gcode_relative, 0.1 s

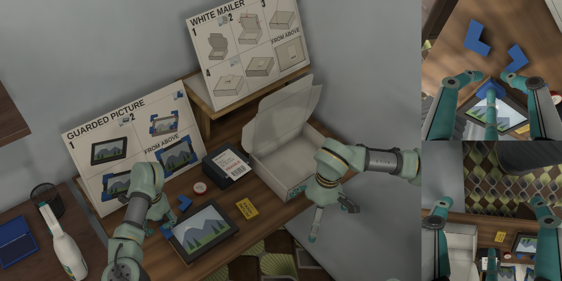R 472 -97 1042, 0 0 -100, 0 100 0, 142, tips 0 -82 147, 71 41 147, -71 41 147. L 610 331 917, 0 -2 -100, 99 12 0, 35, tips 0 27 147, 23 -13 147, -19 -13 144. Base. Camera -89 325 2056, 65 -15 -75, -23 -97 0

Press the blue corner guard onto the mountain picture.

T2 G91 G1 X0.0 Y1.4 Z3.1 A0.1 B0.0 C-0.3 S44.2
T2 M100 (thumb) 0.0 1.8 0.0
T2 M100 (index) 1.2 -1.1 0.0
T2 M100 (middle) -2.9 -1.4 0.1
